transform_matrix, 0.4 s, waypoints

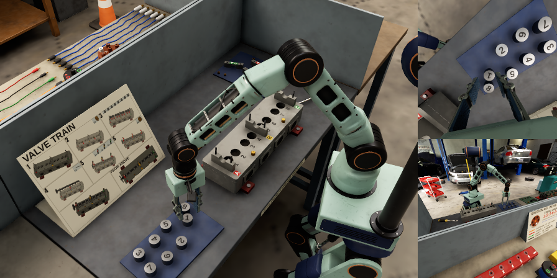R 474 243 77, -2 0 -100, 65 76 -1, 46. Base. Camera 168 913 1140, 24 -66 -72, -94 -34 0
matrix: -0.760 0.650 -0.016 0.474 0.650 0.760 -0.002 0.243 0.011 -0.012 -1.000 0.077; gripper: 0.046
base: 0.000 0.000 0.000

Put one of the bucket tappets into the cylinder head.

matrix: -0.680 0.733 -0.008 0.479 0.733 0.680 0.001 0.245 0.006 -0.005 -1.000 0.077
